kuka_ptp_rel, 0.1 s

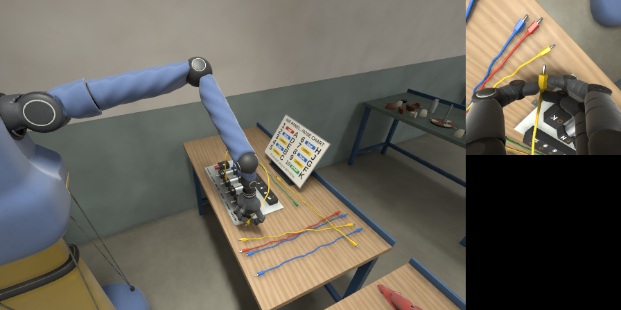R joints -17 100 -118 93 45 6 55, -232 -895 937, -1 -2 -100, 82 58 -2, 6, tips 0 -18 158, 15 14 160, -15 7 161. Torso joints 924. Base. Camera -890 -530 1847, 75 -33 -57, -42 -91 -2

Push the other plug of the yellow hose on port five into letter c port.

PTP_REL {A1 0.59, A2 1.38, A3 1.91, A4 3.06, A5 -2.57, A6 -1.17, A7 0.69}
GRIP(0.0)
